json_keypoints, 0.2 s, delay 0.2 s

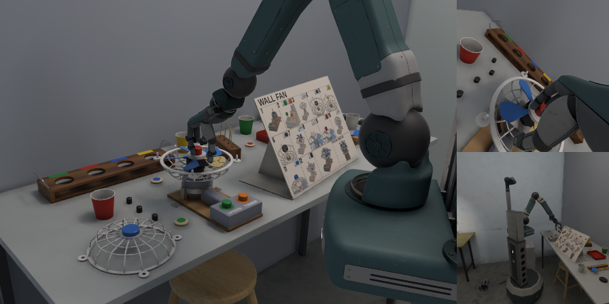R 491 -225 148, 0 0 -100, 87 -49 0, 32, tips 15 15 125, 15 79 126, 7 44 74. Base. Camera 123 785 580, 26 -89 -37, -96 -29 2
{"arm": {"points": [490.5, -224.4, 267.6, 468.0, -212.3, 147.5, 513.3, -237.6, 147.7], "thumb": [15.3, 14.6, 124.6], "index": [15.3, 79.3, 125.8], "middle": [6.5, 43.7, 73.9]}, "base": [0.0, 0.0, 0.000]}

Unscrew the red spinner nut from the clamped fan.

{"arm": {"points": [477.9, -263.2, 267.8, 456.5, -249.1, 147.7, 499.8, -278.4, 147.9], "thumb": [15.0, 14.1, 124.9], "index": [15.5, 79.5, 125.8], "middle": [6.5, 43.7, 74.1]}}
